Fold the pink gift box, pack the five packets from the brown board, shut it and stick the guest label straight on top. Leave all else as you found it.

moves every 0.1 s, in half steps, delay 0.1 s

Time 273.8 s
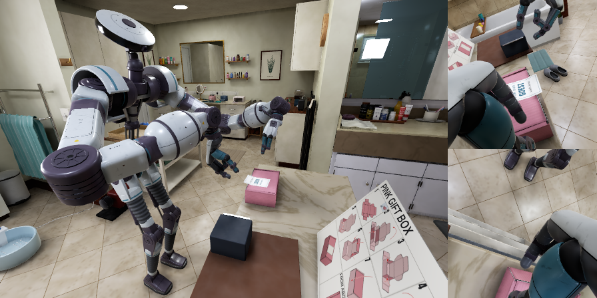C522 R502604434570567477449570549023t522528653i522589655m509555593e408559356 L550605497480598507528499596011t521464653i523420655m509446592e499593589

hold
hold
hold
R510516529501504497500t500503500i501497500 L505516468500502500500
R522532560501508497500t500505500i501496500 L508530434
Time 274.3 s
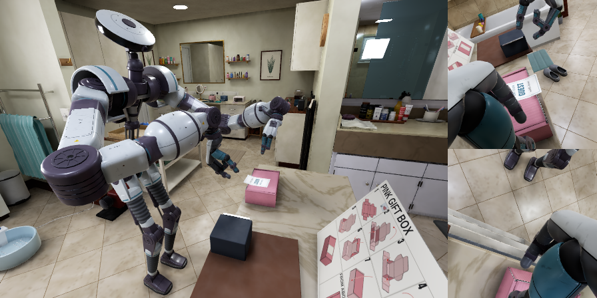C522 R503605435570567476450571549022t522529653i522588655m509555593e409559357 L550606495480598507528499596011t521464653i523420655m509446592e499593588

R530546579501508497500i501496500 L510540413
R535544575502508496500t500504500i500496500 L514540415500502500500
R531542576502508496500t500501500i500498500 L512542422
R529540577502510496500t500510498i501490498m500500497 L504546432499502498500
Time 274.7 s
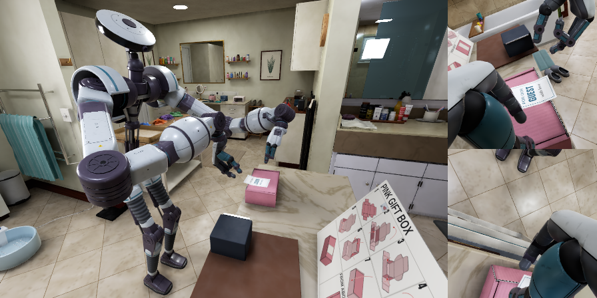C522 R509612449570566473453571553015t522534653i523583655m509555593e419566364 L552613480479597508530499596011t521464653i523420655m509446592e501594577

R528540576502510496500t500501500i500498500m500499500 L498550455
R529544570502508496500t500505499i500495499m500500499 L499552477
R530548547t501512497i502488497m500500497 L500550493
R530550523502502499500t500497501i500503501m500500501 L499538498
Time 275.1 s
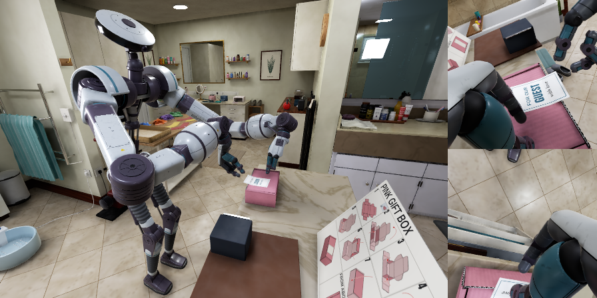C522 R514621463570565469459572556007t522539652i524577654m509554592e430574375 L552623472479598508530499595011t521464653i523420655m509446592e500596569

R530544498i499507502 L497522499
R528532488 L497512499
R521516488500500500500
hold
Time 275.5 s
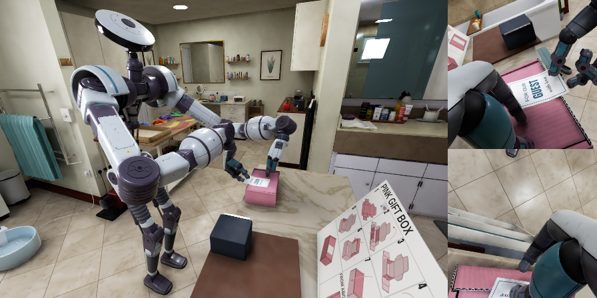C522 R520629463569565469459571557012t522535653i523581655m509554593e432578379 L552625472481598508530498595012t521465653i523420655m509446592e499597569

Lt501499500
hold
hold
hold
Li499499500
